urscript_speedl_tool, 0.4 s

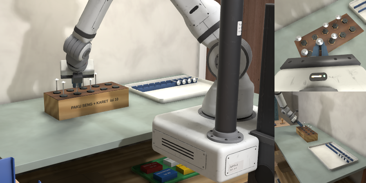R -212 393 1568, -12 70 70, 99 0 16, 7. Base. Camera 506, 0 26 97, 100 0 0

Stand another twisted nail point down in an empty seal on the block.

speedl(in_tool([0.001, 0.001, -0.012, 0.00, 0.00, 0.00]), a=5)
rq_move(220)
set_base([0.000, 0.000, 0.000])
